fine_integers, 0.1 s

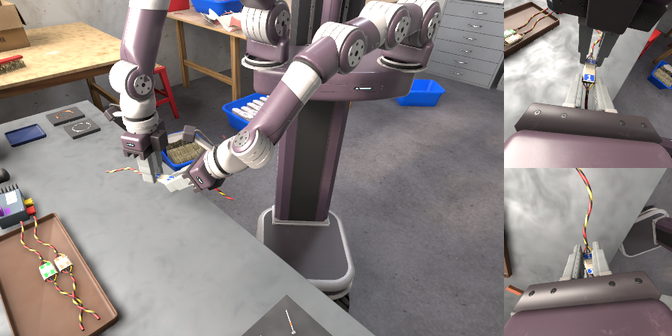R 382 -443 89, 0 0 -100, -96 27 0, 20. L 397 -388 80, -21 -79 -57, -96 27 -1, 22. Camera 967 -195 542, -81 -3 -59, -4 100 1
38185,-44317,8942,18960,-24999,2,1981,39707,-38840,8014,13748,-18126,7311,2241

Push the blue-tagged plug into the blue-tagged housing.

38367,-43593,8916,18989,-25031,-127,0,39599,-39225,8075,13696,-18074,7369,42
